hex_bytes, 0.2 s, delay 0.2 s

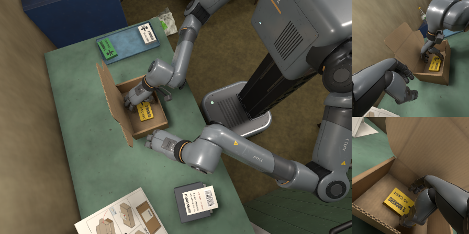R -153 811 301, 0 100 0, -93 0 -36, 74, tips 17 2 124, 28 91 125, 6 95 124, -17 91 121. L -53 692 123, -16 98 7, 90 18 -40, 30, tips 17 -24 124, 26 -70 125, 6 -70 125, -15 -70 121. Base. Camera 1657, -1 96 29, 100 1 0

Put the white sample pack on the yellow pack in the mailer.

6397D26DD8008008003DC800800800800800800800800800800800800800800800800800800AF4800800800800800800800800800800800800800800800
